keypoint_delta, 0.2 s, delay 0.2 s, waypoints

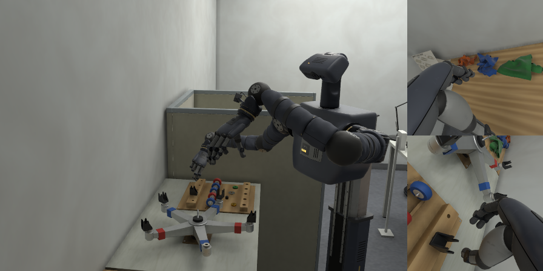R -38 771 2029, -40 92 5, -15 -1 -99, 44, tips 15 17 124, 23 76 125, 6 76 126, -10 40 66, -21 39 59. L 73 393 1205, 0 100 0, 90 0 43, 96, tips 15 12 123, 21 -106 124, 4 -106 125, -13 -107 122, -28 -104 102. Base. Camera 1672, 0 26 97, 100 0 0

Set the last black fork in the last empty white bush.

R486541509499498507498499498t500500500i500500500m500501500r500500500l500500500 L501500499 B500500500
